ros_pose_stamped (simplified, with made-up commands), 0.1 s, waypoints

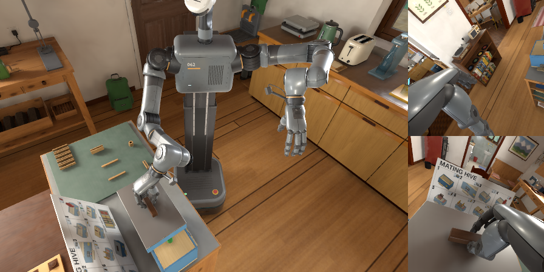R 662 -263 242, 17 6 -98, 22 -97 -2, 7, tips 17 29 123, 25 60 125, 6 45 64, -14 43 56. L 558 252 443, 0 0 -100, -100 0 0, 96, tips 17 13 122, 29 -106 123, 6 -107 125, -18 -107 121. Base. Camera 1123 -123 1088, -68 9 -73, 9 99 3
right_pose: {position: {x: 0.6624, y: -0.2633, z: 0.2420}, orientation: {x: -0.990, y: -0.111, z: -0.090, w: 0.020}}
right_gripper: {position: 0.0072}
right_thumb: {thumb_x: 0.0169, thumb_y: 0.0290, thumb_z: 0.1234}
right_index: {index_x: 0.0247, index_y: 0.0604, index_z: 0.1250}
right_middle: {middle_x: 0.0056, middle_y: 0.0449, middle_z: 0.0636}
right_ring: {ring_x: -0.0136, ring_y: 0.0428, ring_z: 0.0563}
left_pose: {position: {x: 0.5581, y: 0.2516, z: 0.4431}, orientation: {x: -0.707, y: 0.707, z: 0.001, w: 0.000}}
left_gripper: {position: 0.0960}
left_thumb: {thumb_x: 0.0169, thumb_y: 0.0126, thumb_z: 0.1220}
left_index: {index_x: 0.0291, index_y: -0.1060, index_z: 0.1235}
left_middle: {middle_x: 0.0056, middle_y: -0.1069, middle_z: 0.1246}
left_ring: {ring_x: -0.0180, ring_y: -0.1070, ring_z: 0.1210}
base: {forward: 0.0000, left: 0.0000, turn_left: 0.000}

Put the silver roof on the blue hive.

right_pose: {position: {x: 0.6988, y: -0.2337, z: 0.2355}, orientation: {x: -0.989, y: -0.112, z: -0.097, w: 0.015}}
right_gripper: {position: 0.0000}
right_thumb: {thumb_x: 0.0220, thumb_y: 0.0503, thumb_z: 0.1163}
right_index: {index_x: 0.0227, index_y: 0.0394, index_z: 0.1160}
right_ring: {ring_x: -0.0135, ring_y: 0.0428, ring_z: 0.0562}
left_pose: {position: {x: 0.5571, y: 0.2519, z: 0.4433}, orientation: {x: -0.707, y: 0.707, z: 0.000, w: 0.000}}
